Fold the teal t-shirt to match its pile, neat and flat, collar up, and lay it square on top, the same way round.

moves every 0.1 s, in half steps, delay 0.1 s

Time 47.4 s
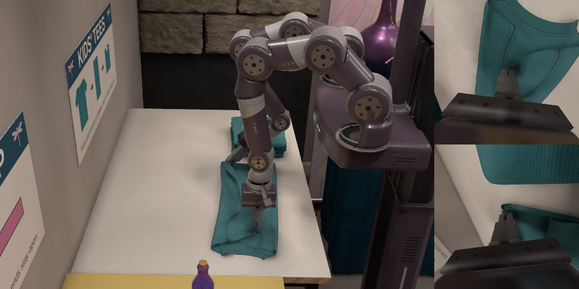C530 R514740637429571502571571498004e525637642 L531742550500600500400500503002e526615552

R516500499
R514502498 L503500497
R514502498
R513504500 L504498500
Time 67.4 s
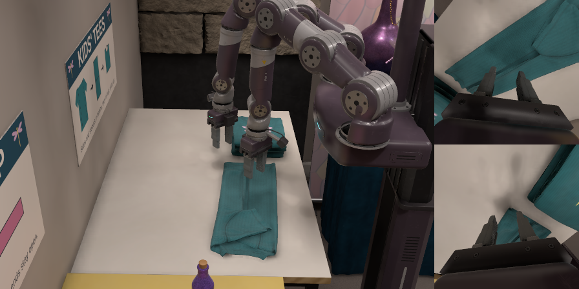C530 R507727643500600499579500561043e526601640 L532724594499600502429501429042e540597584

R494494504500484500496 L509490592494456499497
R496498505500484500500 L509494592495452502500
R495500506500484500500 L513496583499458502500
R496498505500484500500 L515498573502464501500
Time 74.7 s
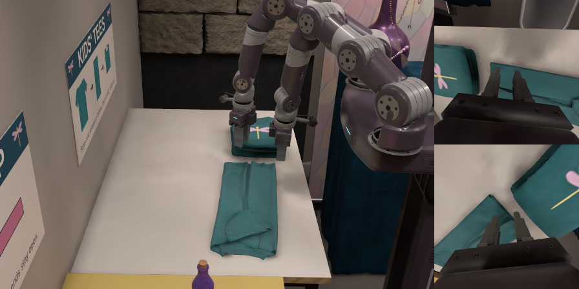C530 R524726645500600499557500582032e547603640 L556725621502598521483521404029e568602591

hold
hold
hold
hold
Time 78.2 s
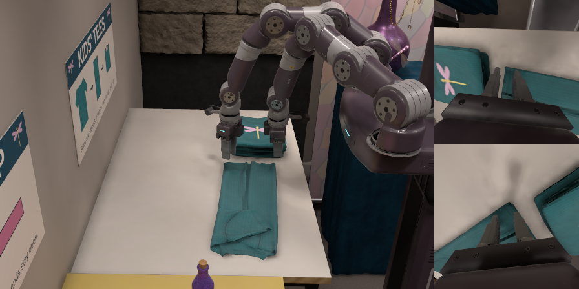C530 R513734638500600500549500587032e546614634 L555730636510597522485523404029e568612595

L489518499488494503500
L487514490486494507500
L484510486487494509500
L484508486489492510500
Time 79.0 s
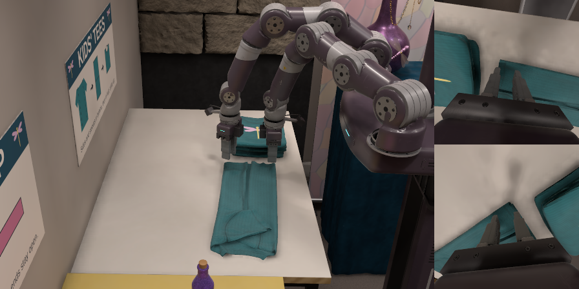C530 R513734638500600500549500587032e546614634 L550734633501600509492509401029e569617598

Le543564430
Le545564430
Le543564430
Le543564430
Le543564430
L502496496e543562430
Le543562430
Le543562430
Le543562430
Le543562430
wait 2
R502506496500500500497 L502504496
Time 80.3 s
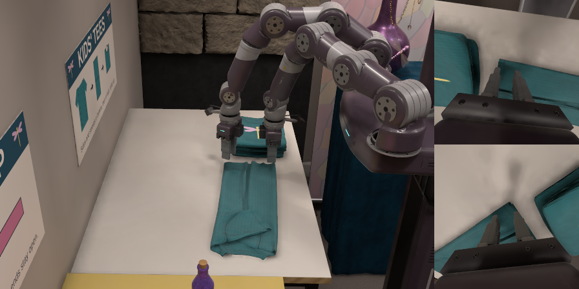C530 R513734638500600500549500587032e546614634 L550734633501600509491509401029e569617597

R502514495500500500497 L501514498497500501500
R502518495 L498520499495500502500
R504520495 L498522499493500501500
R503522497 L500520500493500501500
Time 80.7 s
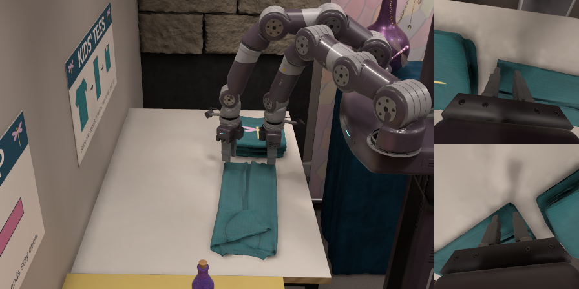C530 R513737637500600500549500587029e545617634 L549737633500600507492507401029e569620598

R502522496 L503520499493500501500
R502518496 L503518499
R503516497 L501518498497500501500
R501512498 L501516498
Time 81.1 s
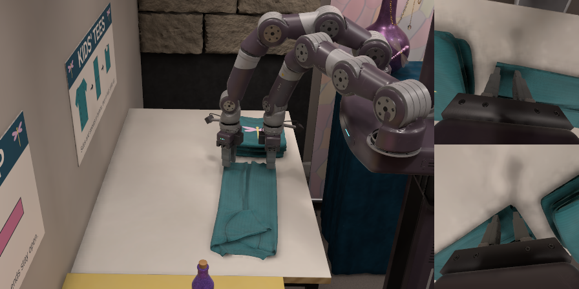C530 R514742637501600500549500587029e544621633 L549742633500600502492502400029e570626600

R501510498 L501512498498500499500
R503508499 L502508496
R503506499 L502504496
L501502498499500502500
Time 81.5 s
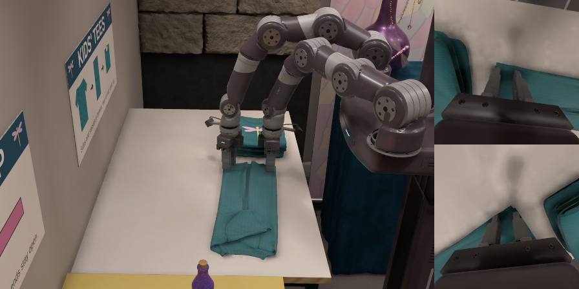C530 R514745637500600500549500587029e544624633 L549745633501600500492500400029e570629600

hold
R501502498
hold
hold
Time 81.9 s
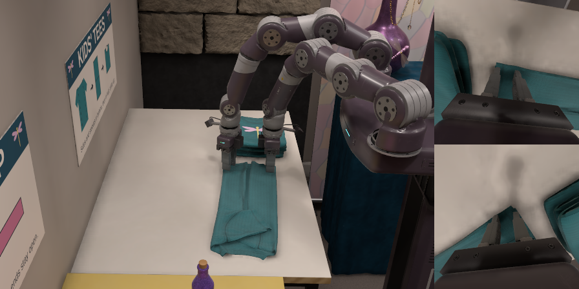C530 R514745637500600500549500587029e544624634 L549745633500600500492500400029e570629600

L503502497
R503502499500500500496 L502502496500500500497
R502502496
R502502496500500500490 L502502496500500500495
R502502496500500500496 L502502495
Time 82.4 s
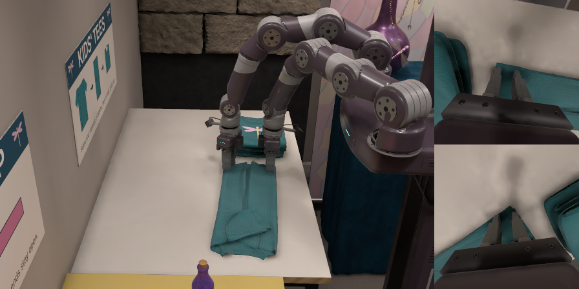C530 R514745637500600500549500587020e544624633 L549745633500600500492500400021e570629600

R502502496500500500497 L501502492500500500497
R501502494
R501502494500500500496 L501502494500500500495
L501502492
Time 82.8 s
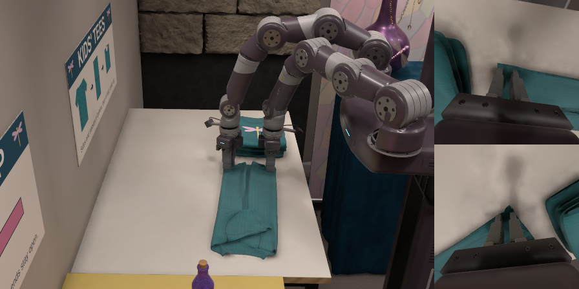C530 R513745636500600500549500587015e544624633 L549745633500600500492500400014e570629600

R502502495499500502496 L501502492500500500496
hold
R502502495500500500497 L502502495498500499497
hold
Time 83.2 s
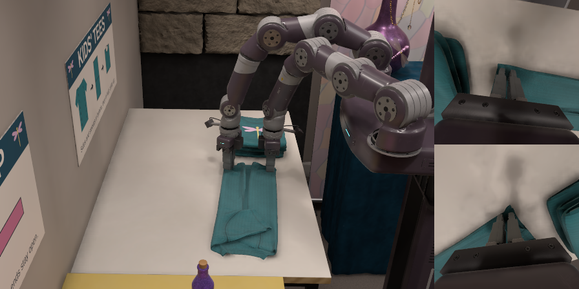C530 R513745635500600500549500587007e544624633 L549745632500600500492500400005e570629600

R501502494500500500497 L501500494500500500497
hold
L501502494
R502502495 L502502495
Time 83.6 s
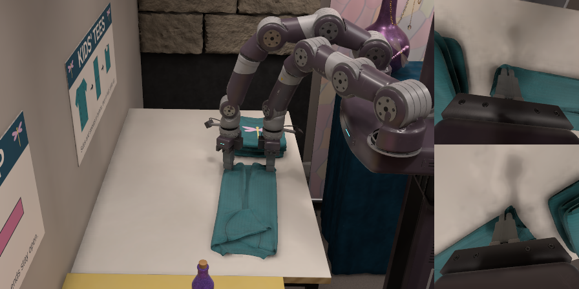C530 R513745635500600500549500587002e544624632 L549745631500600500492500400002e569628600

R501502494 L502500495
hold
hold
hold
R502490495 L501490494503500499500
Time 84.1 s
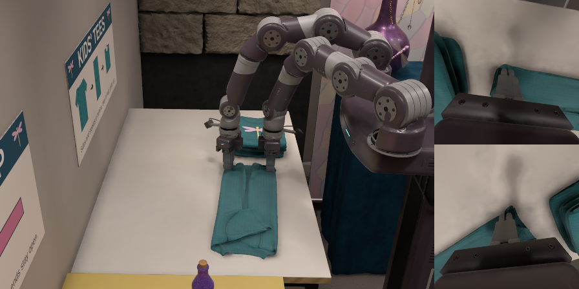C530 R513745634500600500549500587002e544624632 L549745631500600500492500400002e569628599

R501480492 L502478490505500498500
R500472491 L502470490507500499500
R502468490 L502470490505500498500
R501466489497500501500 L501468489505500498500
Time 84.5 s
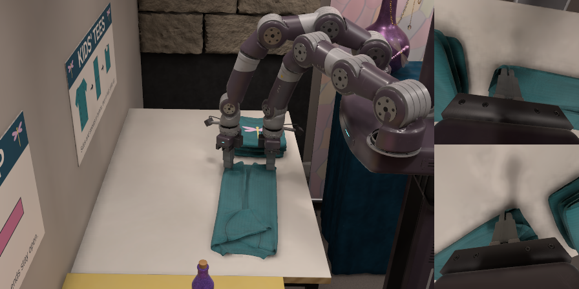C530 R513742633500600500549500587002e544621631 L549742630500600503492503400002e568623598

R501468487 L500466487507500499500
R500466487 L500466487507500499500
R500466485 L499466484507500499500
R499466482498502499500 L499464482507500499500
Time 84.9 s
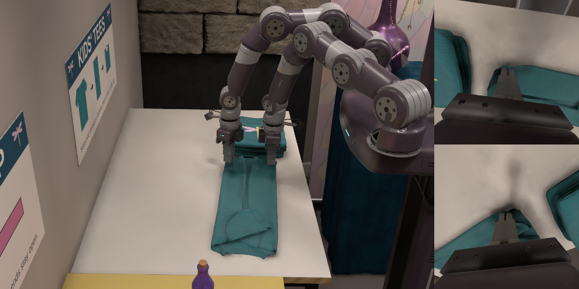C530 R513735631500600499549501587002e545615630 L549735627501600508492508401002e567616596

R501464478 L500464480507500499500
R499462478498500499500 L501464478507500499500
R500464476 L500464476507500499500
R499464473 L499464473507500499500
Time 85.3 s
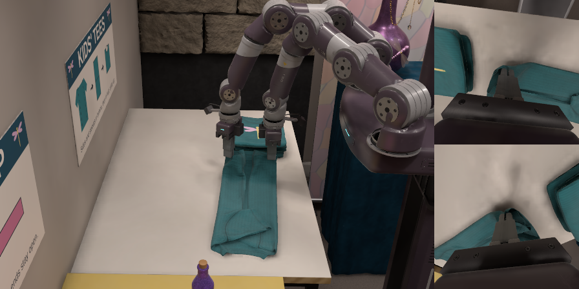C530 R512727627500600498550502587002e547609628 L548727624502599513492514401002e566607592

R500464471497500501500 L500464471508500497500
R498464471 L499466469508500497500
R499464469496500500500 L500466467509500500500
R499466464496500500500 L499466464509500500500e486464472
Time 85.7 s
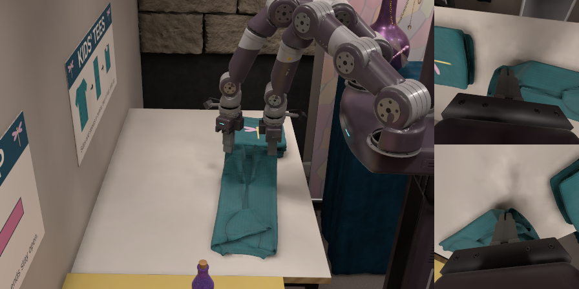C530 R512720622499600496550503587002e549603624 L548720618503598519492519402002e565599586

R500466462496500500500 L498466462507500499500
R499468460496500500500 L498470462507500499500
R498472462496500500500 L500474462507500499500
R498480475 L501482474507502499500
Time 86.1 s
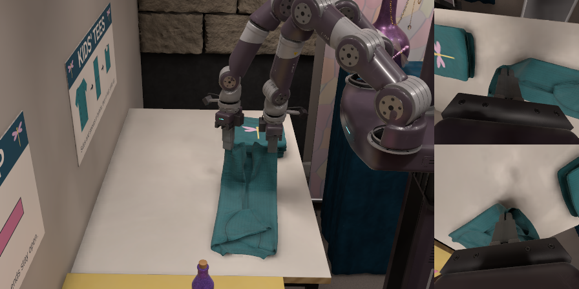C530 R511713614499600493550506587002e551598621 L547713610504597524493525403002e562592579

L502494490503502499500
hold
L502500501
hold
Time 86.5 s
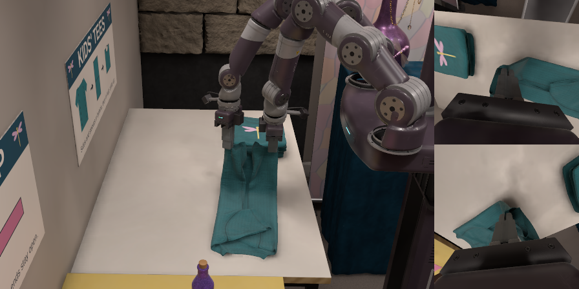C530 R511711611499600492550507587002e552596619 L547711607505596527492527404002e562590576

hold
hold
hold
L503498499
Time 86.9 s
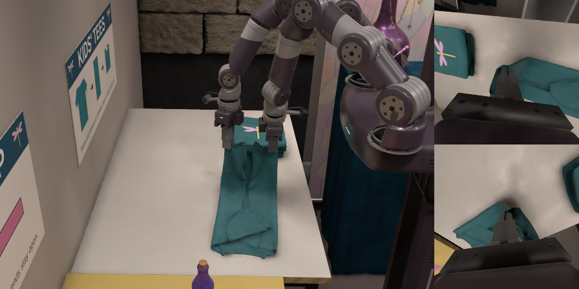C530 R511711611499600492550507587002e552596619 L547711607505596527492527404002e562590576

hold
R501494492498500499500 L501494492502500501500
R501484474497500501500 L500484476504500500500
R499476460496500500500 L499478460507500499500
R498474451496500500500 L498476451
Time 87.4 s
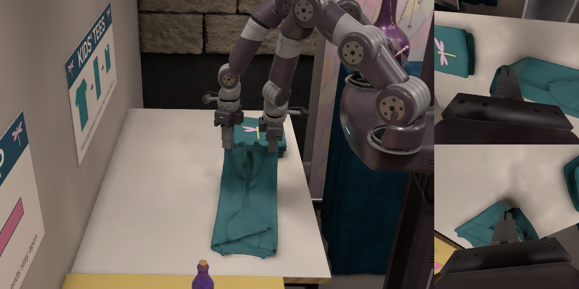C530 R511710609499600491550508586002e552596618 L546710605504596528492528404002e561588574

R496478450496500500500 L498478446
R496480450495500502500 L497482448
R496482450493500501500 L497484448
R496484450493498501500 L497486448498500499500
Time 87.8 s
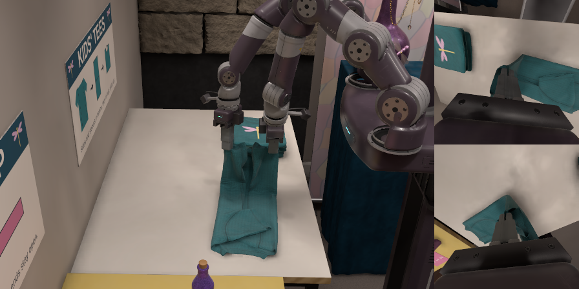C530 R510705599499599488550511586002e554593614 L545705595505595530492531405002e560583566

R497488448 L498490446
R496492446496498500500 L498494446498500499500
R496494446495496502500 L498496446498500499500
R495496447495498502500 L498498446
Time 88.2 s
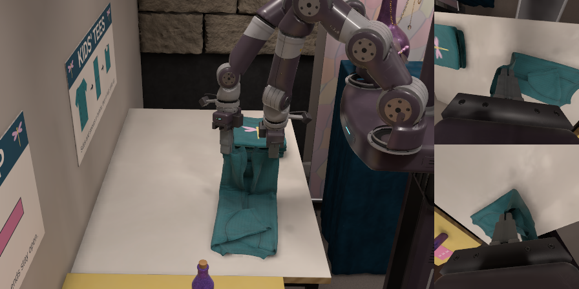C530 R509703587499599484549514586002e555594609 L544703584506595530492530405002e559581558

R497500448495498502500 L498500446498500499500
R497502448494498504500 L497504448
R496504450494498504500 L497506448497500501500
R496508450496498505500 L496508450
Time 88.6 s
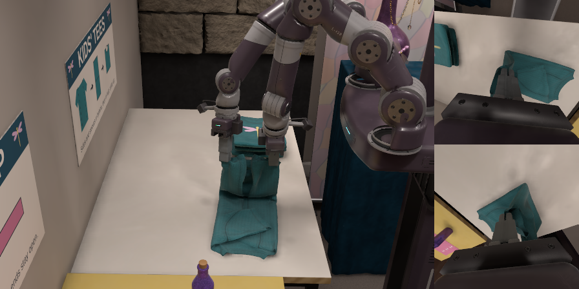C530 R508703576498598481547518587002e555596603 L543703572506595529493530405002e556580550

R498512451496498505500 L498512451497500501500
R496512450494498504500 L498516451
R497514453495498502500 L497516453
R496518456496498505500 L498518455498500499500
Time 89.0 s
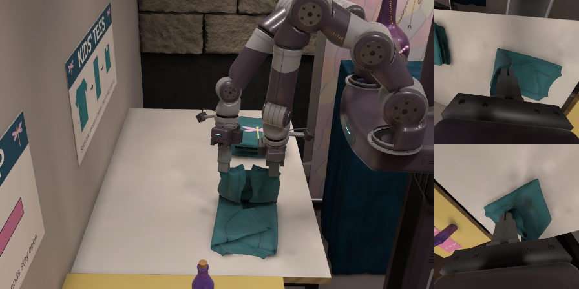C530 R507706565495597478545522587002e555600598 L542706561506596528492529405002e553582542

R498520457496498505500 L498520457
R499522460494498504500 L497522459
R498522462 L498524462e478524466
R499526464497498503500 L497526463502500501500e478526466
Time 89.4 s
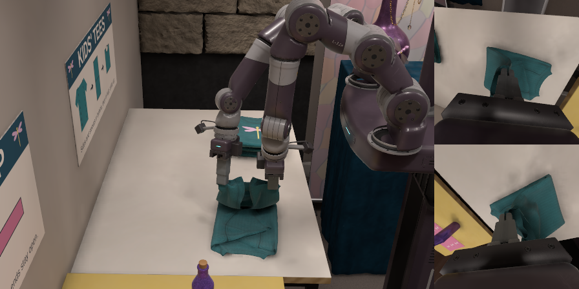C530 R506710556494597475543526587002e554605593 L541710552506596528492528404002e550586535

R498526466496498505500 L499528464e481528465
R500528467494498504500 L500528467e484530468
R499526469494500504500 L498528471502498501500
R497528472496500505500 L499528473
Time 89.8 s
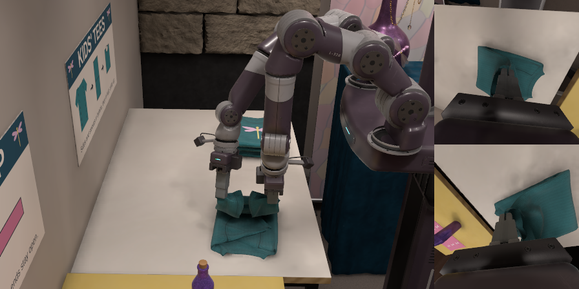C530 R505716548492596472541529587002e553612589 L541716544506595529492530405002e546592528

R498528475497498503500 L498528475502500501500
R499530478497498503500 L500530476
R500530480496498505500 L501530478
R499530482 L499530482502500501500
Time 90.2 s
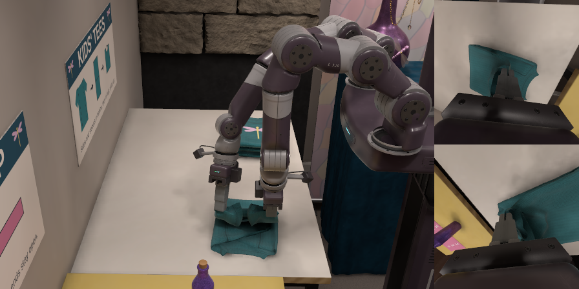C530 R504723542491595470540531586002e553620586 L540723538506595531493531405002e543599521

R499528482497500503500 L500530485
R500528485495498502500 L499528484
R500528487494498504500 L498528486500500500500
R501526489 L501528489
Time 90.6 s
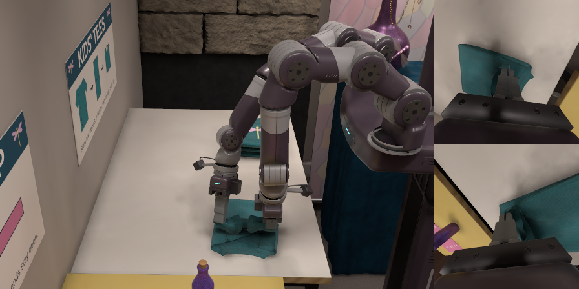C530 R504730538489594467538534586002e553627584 L540730534506595532493533406002e541605517

R500526491497500503500 L502526490502500501500
R501524492 L501524492
R501524494497498503500 L501524494
R500522496 L501522494
